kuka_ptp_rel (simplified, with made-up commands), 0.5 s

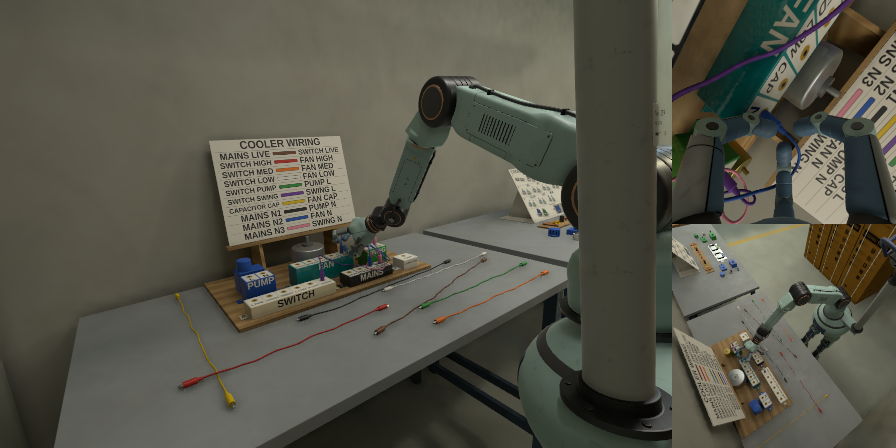R joints 10 53 87 134 31 -150, 744 -42 911, 83 23 -52, 51 11 86, 22, tips 0 -17 131, 17 10 133, -17 10 133. Torso joints 299. Base. Camera -175 567 1227, 82 -53 -22, -55 -83 -6

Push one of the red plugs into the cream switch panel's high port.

PTP_REL {A1 3.34, A2 -11.39, A3 13.53, A4 -5.53, A5 2.39, A6 6.10}
GRIP(23.0)
SET_thumb({thumb_x 0.0, thumb_y 4.7, thumb_z -0.9})
SET_middle({middle_x 1.4, middle_y -0.7, middle_z 0.7})
